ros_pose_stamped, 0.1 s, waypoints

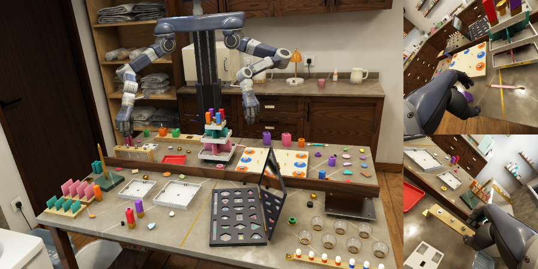R 639 -288 137, 4 1 -100, 99 -11 3, 26, tips 15 26 124, 24 67 126, 6 67 125, -10 40 66, -22 39 59. L 464 299 132, 1 -2 -100, -94 -34 0, 51, tips 15 -14 124, 24 -80 125, 7 -80 125, -10 -40 66, -21 -39 59. Base. Camera 2018 389 752, -89 -20 -40, -18 98 -9
right_pose: {position: {x: 0.6387, y: -0.2880, z: 0.1371}, orientation: {x: 0.745, y: 0.667, z: 0.015, w: 0.010}}
right_gripper: {position: 0.0260}
right_thumb: {thumb_x: 0.0148, thumb_y: 0.0264, thumb_z: 0.1241}
right_index: {index_x: 0.0241, index_y: 0.0674, index_z: 0.1255}
right_middle: {middle_x: 0.0064, middle_y: 0.0675, middle_z: 0.1255}
right_ring: {ring_x: -0.0098, ring_y: 0.0401, ring_z: 0.0657}
right_little: {little_x: -0.0218, little_y: 0.0391, little_z: 0.0592}
left_pose: {position: {x: 0.4639, y: 0.2993, z: 0.1318}, orientation: {x: 0.818, y: -0.575, z: 0.009, w: 0.004}}
left_gripper: {position: 0.0513}
left_thumb: {thumb_x: 0.0149, thumb_y: -0.0137, thumb_z: 0.1244}
left_index: {index_x: 0.0238, index_y: -0.0801, index_z: 0.1251}
left_middle: {middle_x: 0.0067, middle_y: -0.0799, middle_z: 0.1249}
left_ring: {ring_x: -0.0102, ring_y: -0.0400, ring_z: 0.0658}
left_little: {little_x: -0.0214, little_y: -0.0388, little_z: 0.0594}
base: {forward: 0.0000, left: 0.0000, turn_left: 0.000}

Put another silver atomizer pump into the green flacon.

right_pose: {position: {x: 0.6619, y: -0.2984, z: 0.1118}, orientation: {x: 0.767, y: 0.641, z: 0.014, w: 0.016}}
right_gripper: {position: 0.0263}
right_thumb: {thumb_x: 0.0151, thumb_y: 0.0267, thumb_z: 0.1241}
right_index: {index_x: 0.0240, index_y: 0.0676, index_z: 0.1255}
right_middle: {middle_x: 0.0063, middle_y: 0.0677, middle_z: 0.1255}
right_ring: {ring_x: -0.0099, ring_y: 0.0401, ring_z: 0.0658}
right_little: {little_x: -0.0214, little_y: 0.0391, little_z: 0.0598}
left_pose: {position: {x: 0.4639, y: 0.2992, z: 0.1316}, orientation: {x: 0.818, y: -0.575, z: 0.009, w: 0.005}}
left_gripper: {position: 0.0515}
left_thumb: {thumb_x: 0.0150, thumb_y: -0.0143, thumb_z: 0.1244}
left_index: {index_x: 0.0237, index_y: -0.0800, index_z: 0.1251}
left_middle: {middle_x: 0.0067, middle_y: -0.0801, middle_z: 0.1249}
left_ring: {ring_x: -0.0103, ring_y: -0.0399, ring_z: 0.0658}
left_little: {little_x: -0.0207, little_y: -0.0386, little_z: 0.0588}
base: {forward: -0.0002, left: -0.0003, turn_left: 0.000}
